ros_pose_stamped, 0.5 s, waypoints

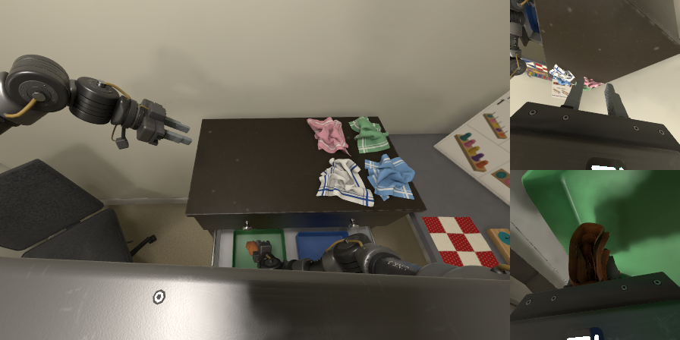R 314 -6 67, 57 24 -79, -81 0 -58, 26. L 503 219 583, 24 -66 -71, 94 34 0, 38. Base. Camera 120 3 1000, 54 2 -84, 4 -100 0
right_pose: {position: {x: 0.3138, y: -0.0058, z: 0.0667}, orientation: {x: -0.692, y: 0.644, z: -0.134, w: 0.297}}
right_gripper: {position: 0.0263}
left_pose: {position: {x: 0.5026, y: 0.2189, z: 0.5832}, orientation: {x: 0.530, y: 0.758, z: -0.221, w: 0.311}}
left_gripper: {position: 0.0384}
base: {forward: 0.0000, left: 0.0000, turn_left: 0.000}

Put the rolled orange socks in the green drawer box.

right_pose: {position: {x: 0.3135, y: -0.0055, z: 0.0538}, orientation: {x: -0.692, y: 0.644, z: -0.135, w: 0.297}}
right_gripper: {position: 0.0251}
left_pose: {position: {x: 0.5030, y: 0.2194, z: 0.5706}, orientation: {x: 0.530, y: 0.758, z: -0.221, w: 0.311}}
base: {forward: 0.0002, left: 0.0000, turn_left: 0.000}
